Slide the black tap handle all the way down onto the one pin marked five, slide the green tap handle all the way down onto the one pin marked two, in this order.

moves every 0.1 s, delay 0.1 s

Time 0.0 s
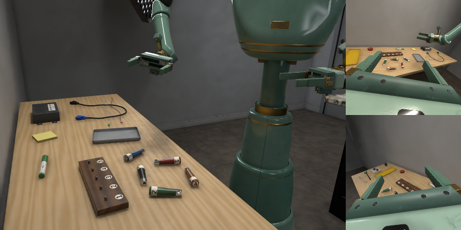C518 R475535485468507406406485531110e485472579 L580536452400507501502504600110e675506506

hold
R500500499500500501500
R501501496502499503500
R503503491506496508500
R504505486509493514500
R505507481512491520500
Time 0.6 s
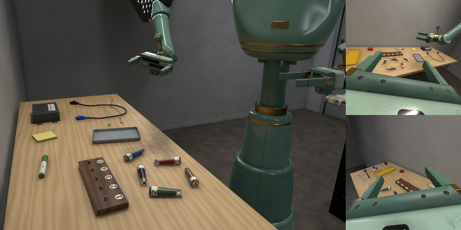C518 R476536482470510405407476527110e485473578 L580536452400507501502504600110e675506506

R507508476515488525500
R507509472517485530500
R507511471518482534500
R508512470519479538500
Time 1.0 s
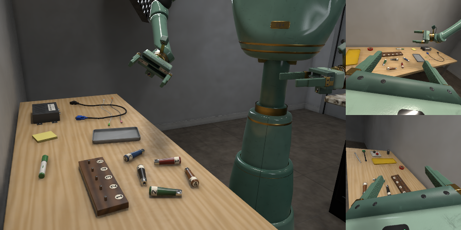C518 R478539473481519404418442505110e485475574 L580536452400507501502504600110e675506506

R507511470520476541500
R505510472520472544500e492501481
R504509475519469545500e491499479
R502508478518467544500e493498479
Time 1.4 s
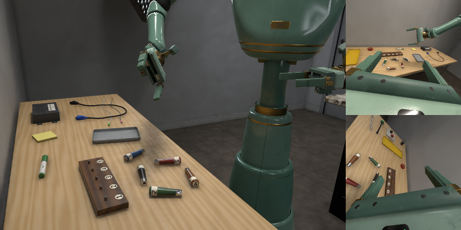C518 R481544460498538408472411464110e483477567 L580536452400507501502504600110e675506506

R500506482518465543500e493499479
R498503486516462542500e494499479
R494500489515462540500e494498479
R494497492514462537500e494497479
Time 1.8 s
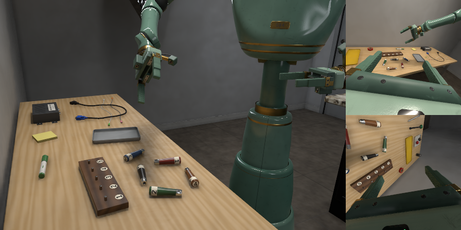C518 R481547451510564424560435454110e480477555 L580536452400507501502503600110e675506506

R492495495513464533500e495496481
R491493498511465529500e495496483
R490492499510468524500e496496485
R490492501509473520500e496496486
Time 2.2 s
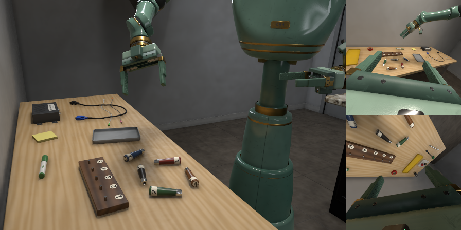C518 R478545449512580442597479491110e478475548 L580536452400507501502503600110e675506506

R491492501508478516500e497496489
R494494501506482512500e498498491
R496495500504488508500e499498494
R498497501502494504500e499499497
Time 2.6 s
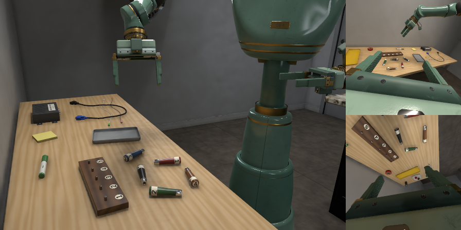C518 R474542449510587452598499519110e477474545 L580536452400507501502503600110e675506506

hold
hold
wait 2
R500499500
L500503500e506501495
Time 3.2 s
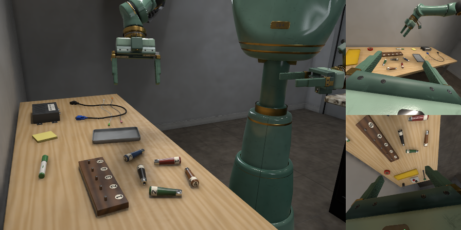C518 R474541449509588454597502524110e477474544 L580536452400507501502503600110e675506506

Re498503501 L500506500e509504492
Re497505501 L501509500e508507493
R500499500e497506502 L501510500e507510494
Re496508502 L500513500e507512494
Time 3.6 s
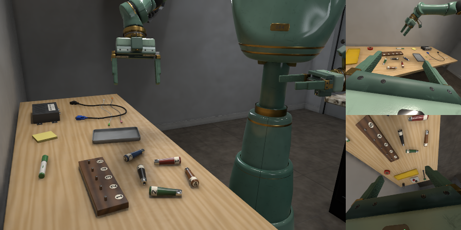C518 R474541449509589454597502524110e476476545 L580539452400507501502503600110e679509503

Re495509502 L500515500e506515494
Re495509502 L500517500e505516495
R501499500e495510502 L500518500e505518495
Re495511502 L500520501e505519495
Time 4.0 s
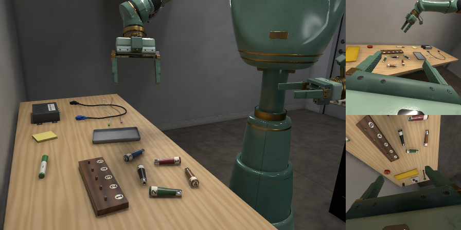C518 R474541449509588454597502524110e474478546 L580545452400507501502503600110e680514501

R500499500e495512502 L500521500e504520495
Re495512501 L500521500e503520496
Re495512501 L500522501e503520496
R500499499e495512501 L501522500e503520496
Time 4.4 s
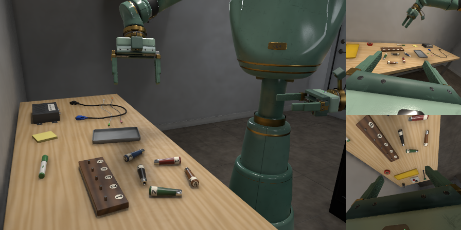C518 R474541449509588454597502524110e472483546 L580554452400507501502504600110e682522499

R501499499e496512500 L501521500e503520496
Re496512501 L500520500e503520496
Re496512501 L500519500e503520496
Re496511500 L500517500e503518496
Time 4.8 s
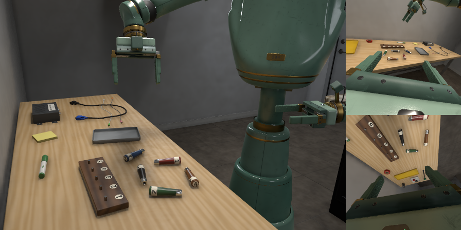C518 R474541449509588454597502524110e470489547 L580564452400507501502504600110e683531498

R500500500e497510500 L500515500e503515497
Re498508500 L500513500e502513497
Re498507500 L500511500e502510497
Re499506500 L500509500e502508498
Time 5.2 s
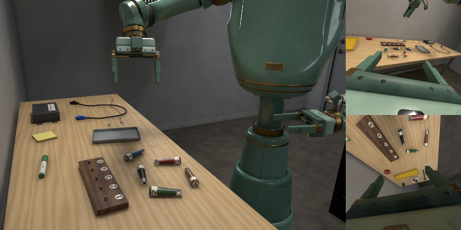C518 R474541449509588454597502524110e468493547 L580571452400507501502504600110e685538496

R500501500 L501506500e502505498
L501503501e502502498
L500501501
hold
